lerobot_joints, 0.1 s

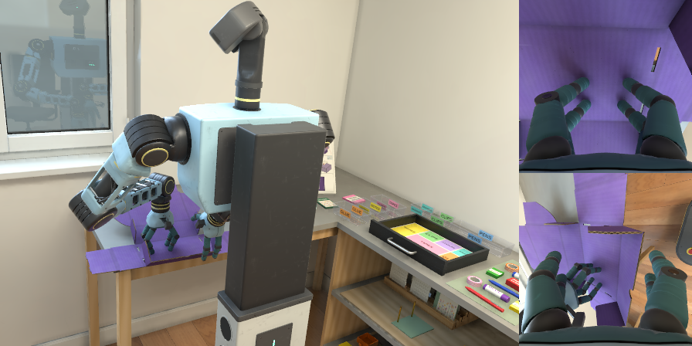R joints 52 14 -116 123 6 -108 -60, 280 -17 871, 64 -5 -77, -77 5 -64, 112, tips 19 -67 131, 19 67 130, -19 68 130, -19 -68 130. L joints 32 25 -63 94 40 -88 -36, 399 85 798, 0 0 -100, 5 100 0, 44, tips 19 31 132, 19 -30 132, -19 -30 132, -19 26 131. Torso joints 772. Base. Camera -885 557 1542, 79 -52 -32, -52 -85 9
{"right_j1.pos": 51.7, "right_j2.pos": 13.7, "right_j3.pos": -115.8, "right_j4.pos": 123.3, "right_j5.pos": 6.5, "right_j6.pos": -108.4, "right_j7.pos": -60.2, "right_grip.pos": 100, "right_thumb_x.pos": 18.8, "right_thumb_y.pos": -67.4, "right_thumb_z.pos": 130.6, "right_index_x.pos": 18.6, "right_index_y.pos": 66.7, "right_index_z.pos": 130.5, "right_middle_x.pos": -18.6, "right_middle_y.pos": 68.1, "right_middle_z.pos": 129.9, "right_ring_x.pos": -18.6, "right_ring_y.pos": -67.9, "right_ring_z.pos": 130.2, "left_j1.pos": 32.2, "left_j2.pos": 25.3, "left_j3.pos": -63.5, "left_j4.pos": 94.3, "left_j5.pos": 39.8, "left_j6.pos": -88.4, "left_j7.pos": -36.1, "left_grip.pos": 39, "left_thumb_x.pos": 18.5, "left_thumb_y.pos": 30.8, "left_thumb_z.pos": 131.6, "left_index_x.pos": 18.6, "left_index_y.pos": -29.5, "left_index_z.pos": 131.6, "left_middle_x.pos": -18.6, "left_middle_y.pos": -30.0, "left_middle_z.pos": 131.6, "left_ring_x.pos": -18.6, "left_ring_y.pos": 26.1, "left_ring_z.pos": 130.6, "t1.pos": 771.8, "forward.pos": 0.0, "left.pos": 0.0, "turn_left.pos": 0.0}

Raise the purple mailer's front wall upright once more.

{"right_j1.pos": 51.2, "right_j2.pos": 12.3, "right_j3.pos": -118.4, "right_j4.pos": 121.6, "right_j5.pos": 2.9, "right_j6.pos": -109.2, "right_j7.pos": -58.8, "right_grip.pos": 100, "right_thumb_x.pos": 18.8, "right_thumb_y.pos": -67.1, "right_thumb_z.pos": 130.8, "right_index_x.pos": 18.6, "right_index_y.pos": 66.1, "right_index_z.pos": 130.8, "right_middle_x.pos": -18.6, "right_middle_y.pos": 66.4, "right_middle_z.pos": 130.7, "right_ring_x.pos": -18.6, "right_ring_y.pos": -66.6, "right_ring_z.pos": 130.8, "left_j1.pos": 31.9, "left_j2.pos": 25.2, "left_j3.pos": -63.9, "left_j4.pos": 93.3, "left_j5.pos": 39.2, "left_j6.pos": -87.3, "left_j7.pos": -36.4, "left_grip.pos": 40, "left_thumb_x.pos": 18.5, "left_thumb_y.pos": 32.3, "left_thumb_z.pos": 132.7, "left_index_x.pos": 18.6, "left_index_y.pos": -28.6, "left_index_z.pos": 131.5, "left_middle_x.pos": -18.6, "left_middle_y.pos": -29.6, "left_middle_z.pos": 132.1, "left_ring_x.pos": -18.6, "left_ring_y.pos": 27.9, "left_ring_z.pos": 130.9, "t1.pos": 771.2, "forward.pos": 0.0, "left.pos": 0.0, "turn_left.pos": 0.0}
